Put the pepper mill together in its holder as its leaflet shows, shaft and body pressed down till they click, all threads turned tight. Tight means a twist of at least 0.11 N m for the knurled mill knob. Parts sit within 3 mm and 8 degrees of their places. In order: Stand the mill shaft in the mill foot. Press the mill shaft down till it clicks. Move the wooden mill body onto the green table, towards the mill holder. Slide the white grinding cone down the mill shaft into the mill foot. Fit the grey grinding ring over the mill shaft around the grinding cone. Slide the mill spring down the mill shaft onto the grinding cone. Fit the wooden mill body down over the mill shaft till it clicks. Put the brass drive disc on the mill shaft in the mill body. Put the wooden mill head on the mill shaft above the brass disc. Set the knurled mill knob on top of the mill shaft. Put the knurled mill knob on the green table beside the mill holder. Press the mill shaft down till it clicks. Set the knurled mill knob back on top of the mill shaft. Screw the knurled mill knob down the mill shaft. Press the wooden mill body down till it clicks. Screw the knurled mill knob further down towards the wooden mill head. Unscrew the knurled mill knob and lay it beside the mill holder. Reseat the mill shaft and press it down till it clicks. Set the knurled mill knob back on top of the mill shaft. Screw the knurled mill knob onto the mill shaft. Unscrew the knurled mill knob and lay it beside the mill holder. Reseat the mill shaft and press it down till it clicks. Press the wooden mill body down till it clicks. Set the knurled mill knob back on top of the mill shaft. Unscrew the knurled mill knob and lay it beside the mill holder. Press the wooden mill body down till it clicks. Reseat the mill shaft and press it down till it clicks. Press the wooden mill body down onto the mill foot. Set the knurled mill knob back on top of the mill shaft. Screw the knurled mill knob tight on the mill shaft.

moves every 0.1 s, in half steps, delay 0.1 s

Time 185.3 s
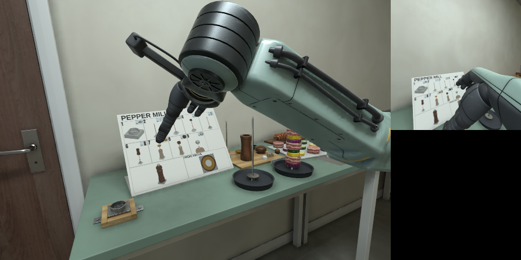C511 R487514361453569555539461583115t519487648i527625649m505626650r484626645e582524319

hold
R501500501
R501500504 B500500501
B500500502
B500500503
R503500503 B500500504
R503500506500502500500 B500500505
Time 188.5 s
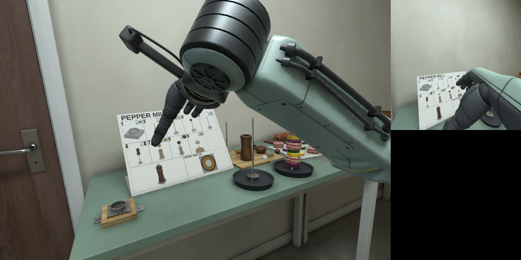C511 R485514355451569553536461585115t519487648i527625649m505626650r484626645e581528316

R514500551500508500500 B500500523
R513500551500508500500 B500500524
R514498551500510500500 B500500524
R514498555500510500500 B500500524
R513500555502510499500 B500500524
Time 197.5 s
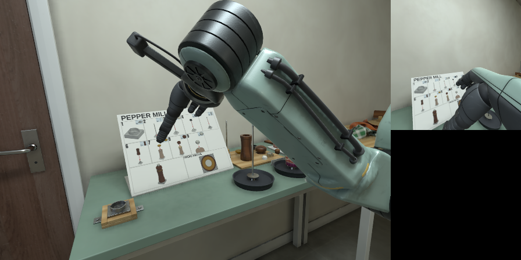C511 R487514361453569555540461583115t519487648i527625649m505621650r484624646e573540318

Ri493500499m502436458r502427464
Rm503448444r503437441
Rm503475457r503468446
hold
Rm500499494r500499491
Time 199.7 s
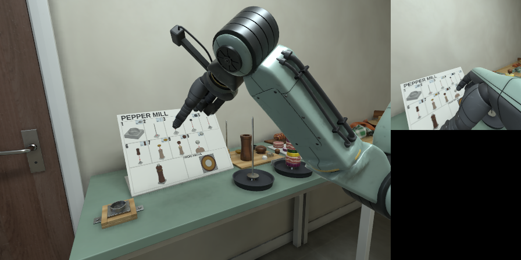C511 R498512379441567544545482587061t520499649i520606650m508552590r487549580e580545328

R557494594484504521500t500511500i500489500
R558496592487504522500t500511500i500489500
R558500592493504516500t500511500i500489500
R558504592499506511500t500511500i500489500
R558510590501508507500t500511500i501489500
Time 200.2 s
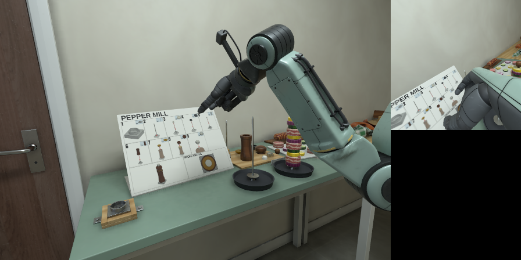C511 R512512403431561539548499587038t520514649i520591650m508552590r487549580e589547337

R560514588502508506500t500510500i500495500
R560516588503508503500t500510500i500495500
R561520587503508500500t500510500i500496500
R560522586t500505499i501491498m500500499r500500499
R558526587502506499500t500499500i500499500m500501500r500499500
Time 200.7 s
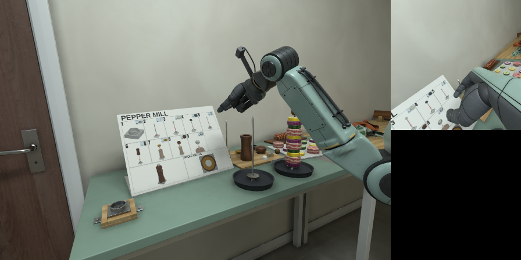C511 R530516430431558543553501585016t520531649i521579650m508552589r487549580e602550343

R551530591502508499500t500501500i500501500m500501500
R544534591t500504500i500498500m500500501
R534542592500506500500t501517496i502485496m500500497r500501497
R527548593500506500500t500501500i500501500m500499500r500501500
R517548588502506499500i499505501
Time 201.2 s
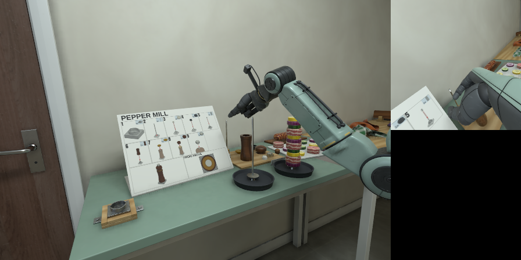C511 R541526455433558546557501582003t520540647i522570648m508553588r487549578e606550349

R509548579m500500502
R503544566t500497501
R500536552
R497526537
R498518525503502500500
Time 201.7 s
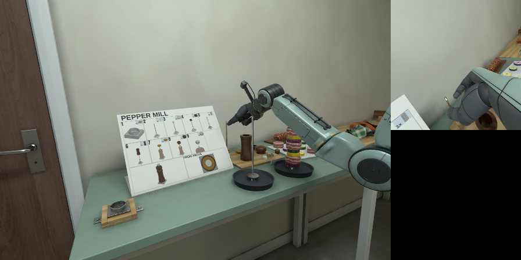C511 R543537472433558547558500581015t520532649i521579650m508553590r487549580e605548355

hold
R498504501500502500500
hold
hold
hold
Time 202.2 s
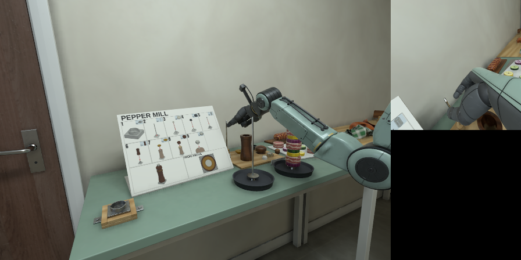C511 R543538474434557549559500581015t520532649i521579650m508553590r487549580e605548355

R488508508
R478514514
R476512515
R482504513
R492500507
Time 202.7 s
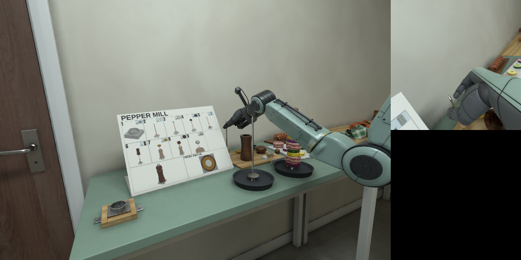C511 R538540477434557549559500581015t520532649i521579650m508553590r487549580e602547357

hold
hold
hold
Rt500503500
Rt500507500i500496501
hold
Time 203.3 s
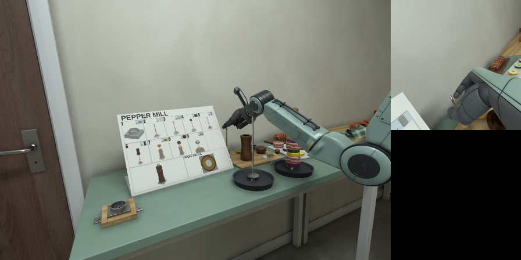C511 R538540477434557549559500581012t520535649i520579650m508553590r487549580e602547358

Rt500506500i501495500
Rt500505500i501494500
Rt500505500i501493500
Rt499505500i500494500
Rt500505500i501493500
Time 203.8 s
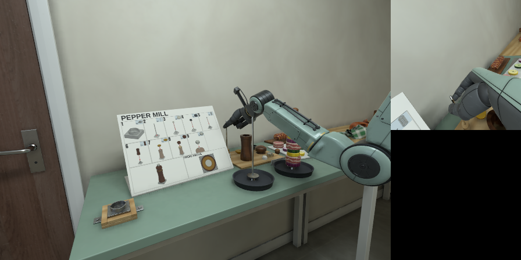C511 R538540477434557549559500581000t520543649i522570651m508553590r487549580e602547358

Rt500505500i501493500
Rt500505500
Rt500506498i501493498m500500499r500500499
Rt501512495i502488495m500499496r500500496
Rt502516493i503484493
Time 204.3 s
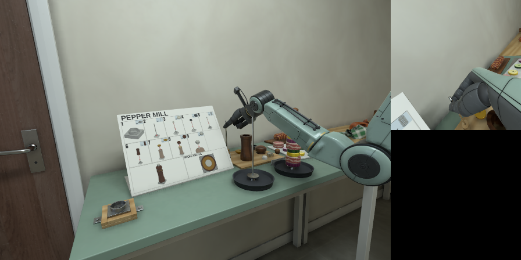C511 R538540477434557549559500581000t519546649i522565651m508552589r487549578e602547358

Rt502516494m500500496r500500496
Rt502517494i502484494m500500496r500500497
Rt502516495m500500496r500500497
Rm500500496r500500497
Ri503483494m500500496r500501497
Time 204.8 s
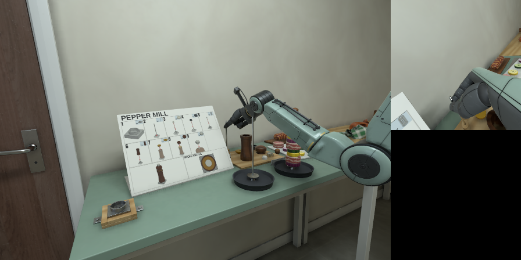C511 R538540477434557549559500581000t519547648i522566651m508552582r487549573e602547358

R500498503497500500500
R502496506496500501500m500500496r500501497
R502490506496498501500
R501480504496498501500m500501498r500501497
R500468503498500501500
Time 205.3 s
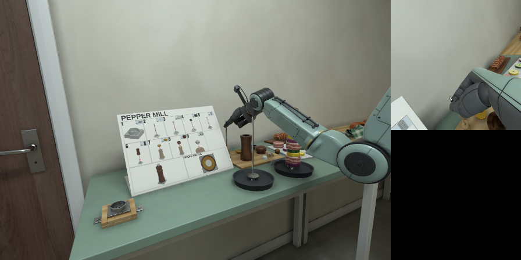C511 R538539478433558546559503581000t519547649i522565651m508552577r486550569e602546359

R500460500m500502499r500501499
R501454492
R500448482499502498500
R500438466500502497500
R500430450499502496500
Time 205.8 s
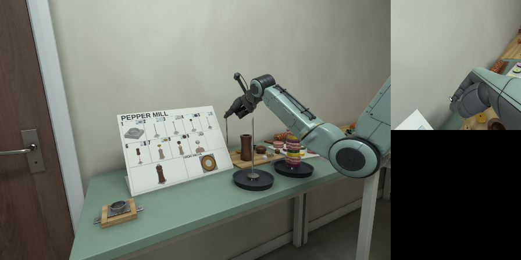C511 R538524474434559547560503580000t519547649i522565651m508554576r486551568e598544363

R500422442499502496500
R498418439499502496500
R491418437499498496500
R484420438499494496500
R471424438500488497500
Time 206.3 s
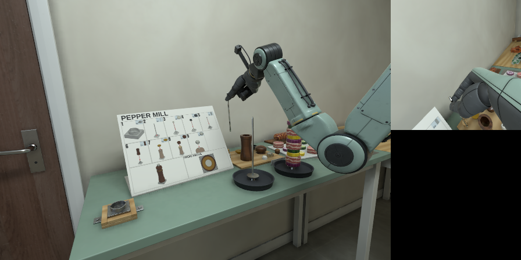C511 R537502457436561547559501580000t519547649i522565651m508554576r486551568e590541366

R456432440502482499500t504516495
R441446443501474502500
R428462446501466504500
R422476446501464504500
R421488444501464502500
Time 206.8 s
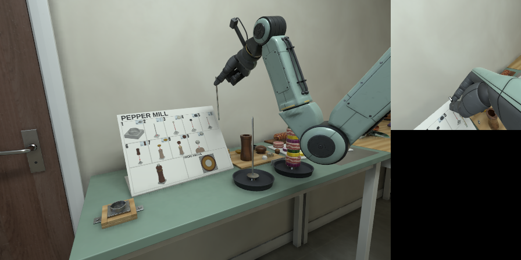C511 R522490442427560533541500591000t519547649i522565651m508554576r486551568e581536368

R418496441500466503500
R420502440500466503500
R420508437501468502500
R420510437498468501500
R421514439498468501500
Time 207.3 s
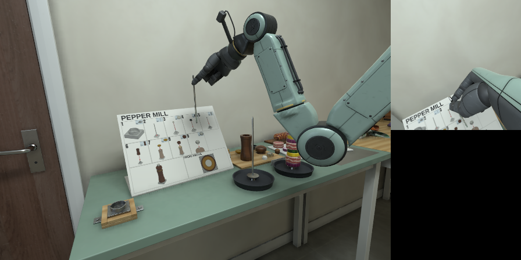C511 R497490422419559506508500600000t519547649i522565651m508554576r486551568e576536363

R421516439501470502500
R423522437498472501500
R424526436498474501500
R425530437498478501500
R427536439498480501500
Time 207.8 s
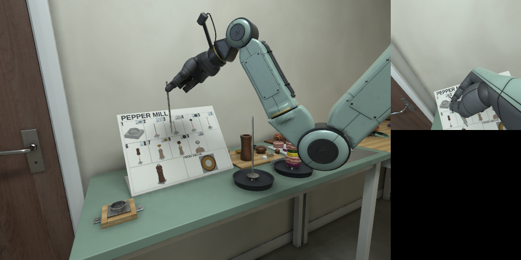C511 R478495406420559487484500599000t519547649i522565651m508554576r486551568e573536359

R428542438498482501500
R431548438498486501500
R435554440498490501500
R439560441498492501500
R443566443498494501500
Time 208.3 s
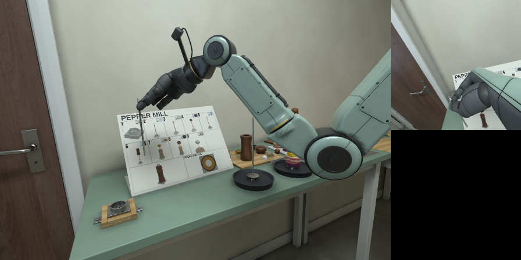C511 R457510386423558475470502595000t519547649i522565651m508554576r486551568e571538349

R445568445497498500500
R449564449497498500500
R454562455
R467556468500498500500
R482550479
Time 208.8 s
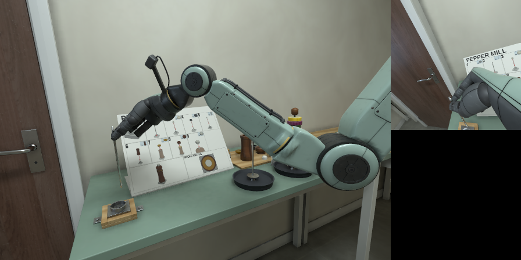C511 R445525374424558472468503595000t519547649i522565651m508554576r486551568e572539343

R492540491
R497528497
R500514500
hold
hold
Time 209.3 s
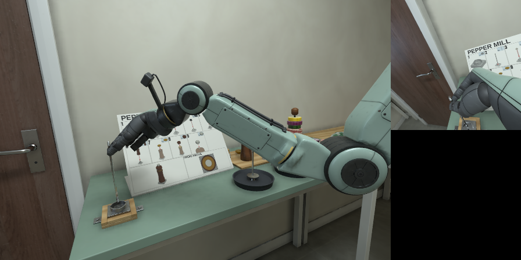C511 R443533372424558472467503595000t519547649i522565651m508554576r486551568e574540341

hold
hold
R500510500
R499520498
R499520498
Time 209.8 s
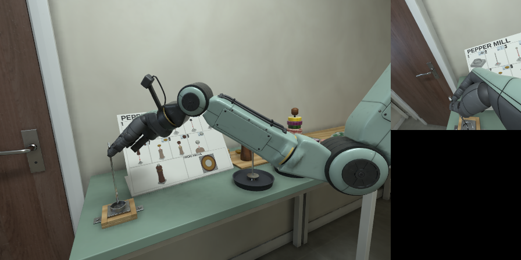C511 R443535372424558472468503595000t519547649i522565651m508554576r486551568e574541341

R500514500t505516494i503484494
R500512500
R500508500
R500506500
R500506500
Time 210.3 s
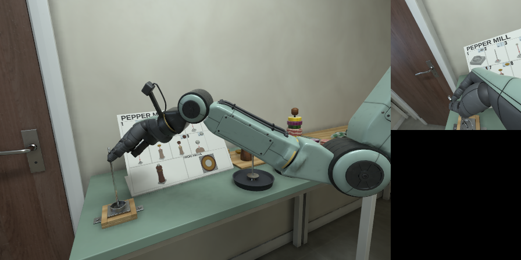C511 R443538372424558472467503595000t521547649i523565651m508554576r486551568e575541340

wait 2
R500498500
R500494500
R500496500
R502500499
R502504499
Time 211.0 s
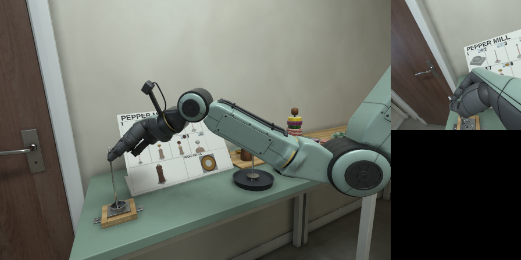C511 R443537372424558472468503595000t521547649i523565651m508554576r486551568e575541341

R502506499
R500506500
hold
hold
R500498500
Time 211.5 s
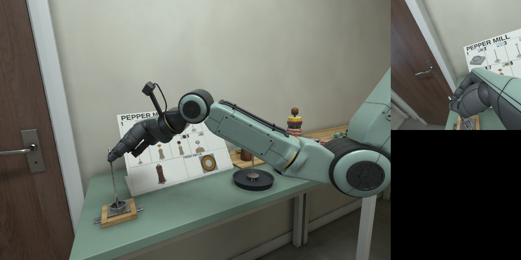C511 R443538372424558472468503595000t521547649i523565651m508554576r486551568e576542340

R500494500
R498496501
R497500503
R498506501
R500506500
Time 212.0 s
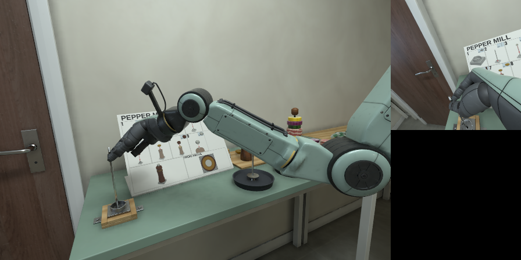C511 R443538372424558472468503595000t521547649i523565651m508554576r486551568e575541341

R500506500
hold
hold
R500498500
R500494500t502516495
R500496500
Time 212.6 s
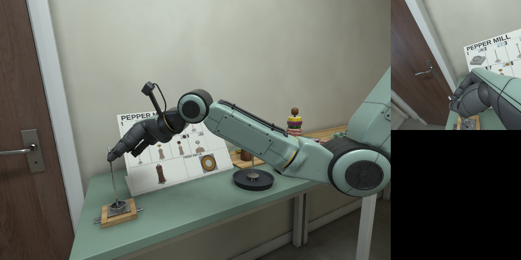C511 R443537372424558472468503595000t521547649i523565651m508554576r486551568e575541341

R503500500
R503506500
R501506502
R500506500
hold
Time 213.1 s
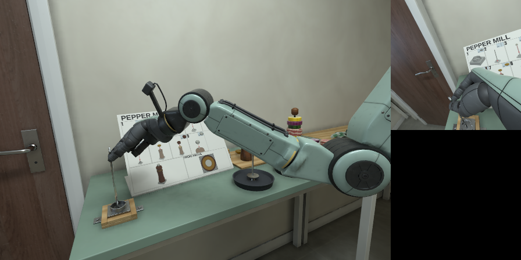C511 R443538372424558472468503595000t521547649i523565651m508554576r486551568e575541341

hold
R500506500
R500504500
R500498500
R500492500
R500486500
R500484500
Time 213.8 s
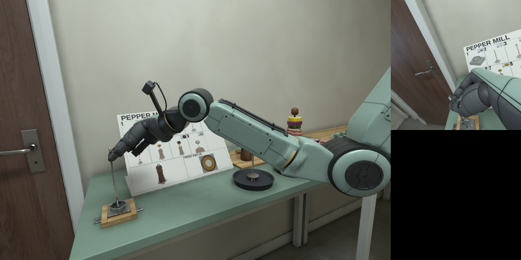C511 R443537372424558472468503595000t520547649i523565651m508554576r486551568e575541341

R500490500
hold
hold
hold
hold
R497506500
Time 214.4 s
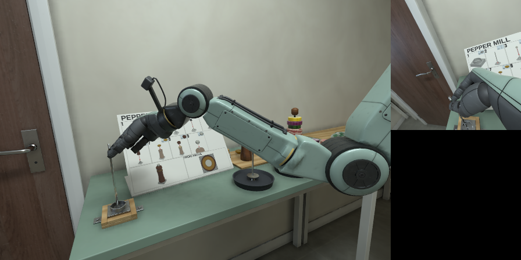C511 R443535372424558472468503595000t520547649i523565651m508554576r486551568e574541341

R494514500
R497514500
R500510500
R500506500
R500508500
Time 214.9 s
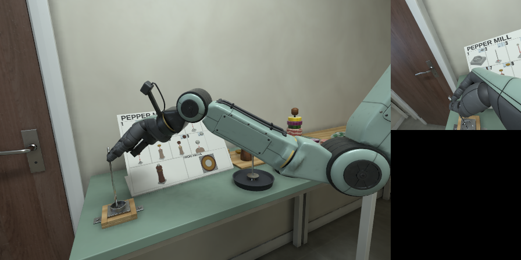C511 R442538372424558472467503595000t521547649i523565651m508554576r486551568e575541341

hold
hold
R500500500
R500494500
R498496501
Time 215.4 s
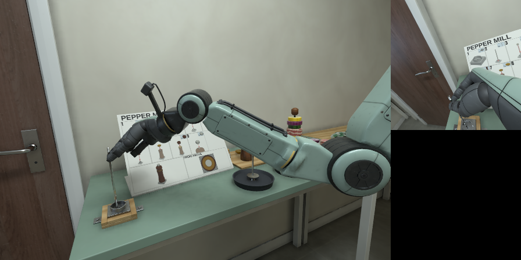C511 R442537372424558472468503595000t521547649i523565651m508554576r486551568e575541341

R498502501
R498506501
R500508500
hold
hold
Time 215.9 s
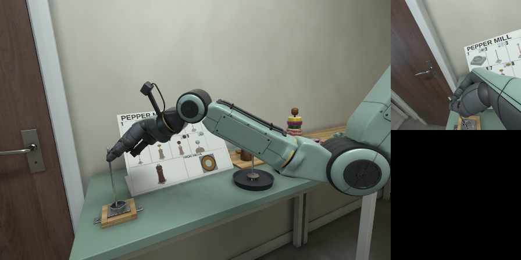C511 R442538372424558472467503595000t521547649i523565651m508554576r486551568e575541341

hold
R500500500
R500494500
R500496500
R503502500
R503506500
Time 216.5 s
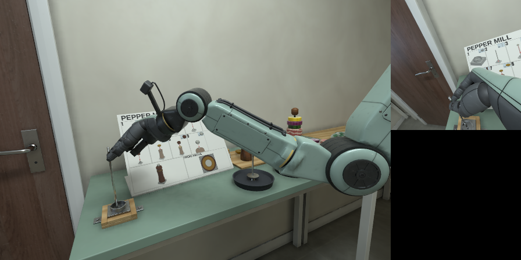C511 R442537372424558472468503595000t520547649i523565651m508554576r486551568e575541341

R503508500
R500508500
hold
hold
R500500500
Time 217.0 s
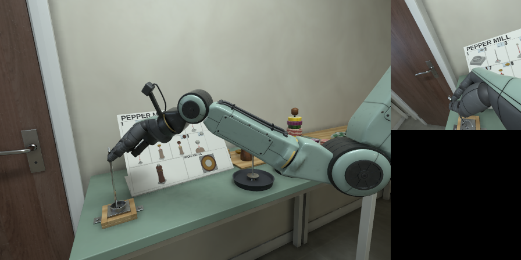C511 R442538372423558472468503595000t521547649i523565651m508554576r486551568e575541341

R500494500
R503494497
R506496495t504516494
hold
hold
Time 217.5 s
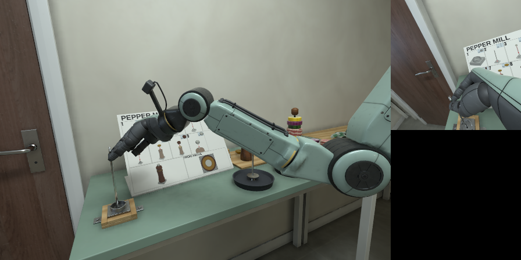C511 R443537372424558472468503595000t521547649i523565651m508554576r486551568e575541340

hold
R501504502
R504506502
R504506502
R503508500
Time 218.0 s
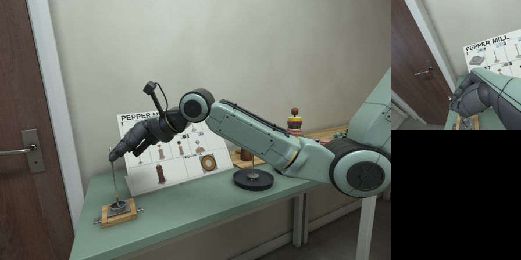C511 R444538372424558472468503595000t521547649i523565651m508554576r486551568e576542340

hold
hold
hold
R499496498
R499488498
R496484501
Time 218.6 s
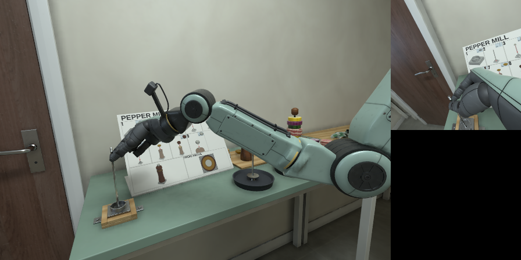C511 R444537372424558472468503595000t521547649i523565651m508554576r486551568e576542340

R495486504
R497492503
hold
hold
hold
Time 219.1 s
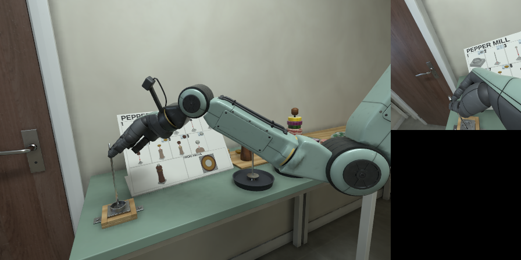C511 R443535372424558472468503595000t521547649i523565651m508554576r486551568e575541341

hold
R500500503
R500502503
R500504503
R500506500
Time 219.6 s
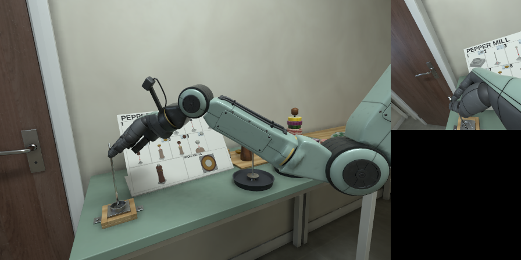C511 R443535373424558472468503595000t521547649i523565651m508554576r486551568e575541341

R500508500
R500510500
R500508500
R500506500
R500504500
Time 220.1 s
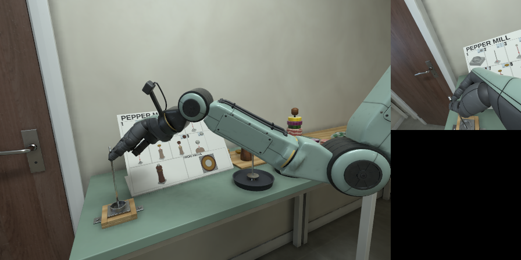C511 R443538373424558472468503595000t521547649i523565651m508554576r486551568e575541341

hold
hold
R499502498
R497504497
R496506495
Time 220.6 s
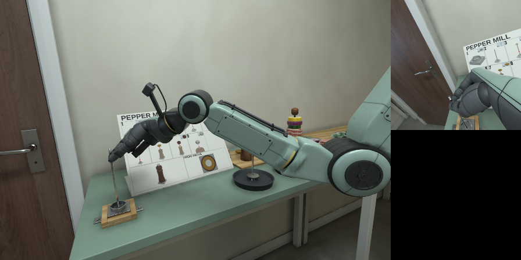C511 R443539373424558472468503595000t521547649i523565651m508554576r486551568e575541341

R493506495
R490504495
R489500496
R489500496
R489500496
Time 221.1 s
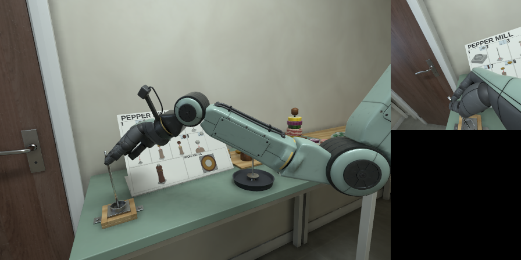C511 R440539371424558472468503595000t521547649i523565651m508554576r486551568e574541340

hold
hold
hold
Rt503513495i501487495m500499500
Rt501498500i499505501m500496512r500497505
Rt500478503i499530503m498507546r500494528
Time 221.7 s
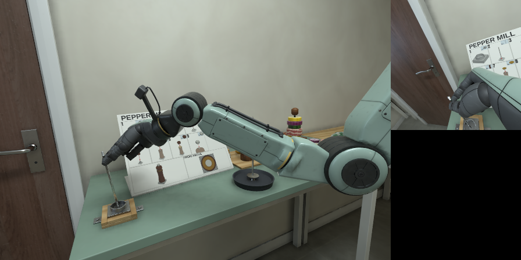C511 R439539371424558472468503595000t521547649i522566651m508554576r486551568e573540340

Rt498453502i503552500m497546569r498521567
Rt499451500i503547498m497566559r496564572
Rt499462496i505527496m499563527r497579546
Rt500479496i503513497
Ri502507498m500515499
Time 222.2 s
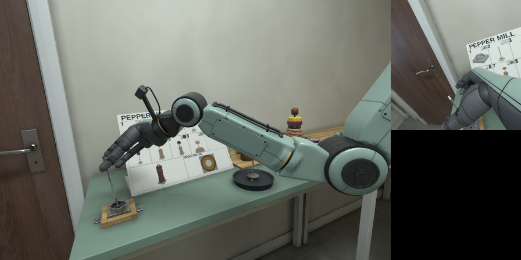C511 R439539371424558472467503595105t520494649i526619650m505616650r483612648e573540340

Rr501508499
hold
hold
hold
R500478500
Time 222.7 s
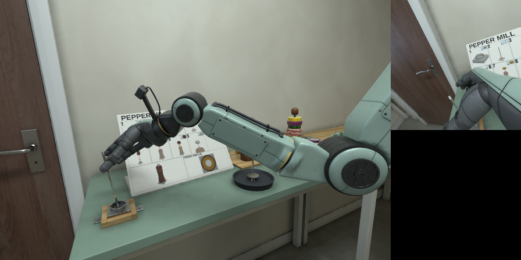C511 R439540371424558472468503595115t520487647i527621650m505625650r484626646e573540340

R500456500
R494450500509494498500
R487456500517488496500
R482478500523484493500
R480498498528482492500
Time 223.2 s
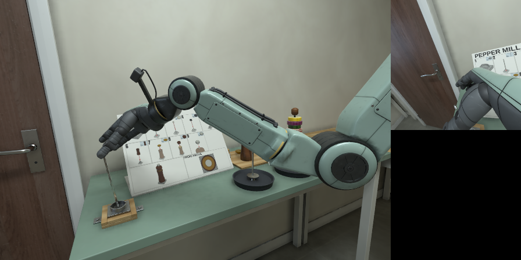C511 R438529371427562473462495592115t520487647i527621650m505625650r484626646e569538341

R482506500528480492500
R482506500529480494500
R482506500529482494500
R483508499528482492500
R483506499528480492500
